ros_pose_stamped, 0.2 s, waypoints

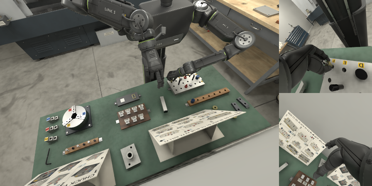R 447 -227 427, 0 0 -100, 100 0 0, 81, tips 13 -11 103, 20 89 104, 5 90 105, -8 33 56, -18 32 51. L 229 9 56, 0 0 -100, 70 71 0, 11, tips 13 -26 105, 20 -49 106, 6 -50 105, -9 -35 47, -18 -35 43. Base. Camera 758 -368 815, -55 11 -83, 32 94 -8
right_pose: {position: {x: 0.4474, y: -0.2275, z: 0.4266}, orientation: {x: -0.707, y: -0.707, z: 0.000, w: 0.001}}
right_gripper: {position: 0.0806}
right_thumb: {thumb_x: 0.0127, thumb_y: -0.0106, thumb_z: 0.1032}
right_index: {index_x: 0.0199, index_y: 0.0889, index_z: 0.1043}
right_middle: {middle_x: 0.0053, middle_y: 0.0896, middle_z: 0.1053}
right_ring: {ring_x: -0.0085, ring_y: 0.0335, ring_z: 0.0557}
right_little: {little_x: -0.0182, little_y: 0.0323, little_z: 0.0506}
left_pose: {position: {x: 0.2286, y: 0.0087, z: 0.0556}, orientation: {x: -0.381, y: -0.925, z: -0.001, w: 0.002}}
left_gripper: {position: 0.0107}
left_thumb: {thumb_x: 0.0127, thumb_y: -0.0262, thumb_z: 0.1047}
left_index: {index_x: 0.0204, index_y: -0.0493, index_z: 0.1059}
left_middle: {middle_x: 0.0058, middle_y: -0.0498, middle_z: 0.1050}
left_ring: {ring_x: -0.0089, ring_y: -0.0354, ring_z: 0.0471}
left_little: {little_x: -0.0184, little_y: -0.0352, little_z: 0.0430}
base: {forward: 0.0000, left: 0.0000, turn_left: 0.000}

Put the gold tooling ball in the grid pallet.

right_thumb: {thumb_x: 0.0125, thumb_y: -0.0103, thumb_z: 0.1033}
right_index: {index_x: 0.0200, index_y: 0.0889, index_z: 0.1043}
right_middle: {middle_x: 0.0048, middle_y: 0.0896, middle_z: 0.1053}
right_ring: {ring_x: -0.0085, ring_y: 0.0334, ring_z: 0.0556}
right_little: {little_x: -0.0180, little_y: 0.0323, little_z: 0.0506}
left_pose: {position: {x: 0.2302, y: 0.0089, z: 0.0542}, orientation: {x: -0.381, y: -0.925, z: -0.001, w: 0.002}}
left_gripper: {position: 0.0000}
left_thumb: {thumb_x: 0.0149, thumb_y: -0.0402, thumb_z: 0.1006}
left_index: {index_x: 0.0185, index_y: -0.0419, index_z: 0.1033}
left_middle: {middle_x: 0.0053, middle_y: -0.0446, middle_z: 0.1025}
left_ring: {ring_x: -0.0091, ring_y: -0.0355, ring_z: 0.0468}
left_little: {little_x: -0.0180, little_y: -0.0348, little_z: 0.0430}
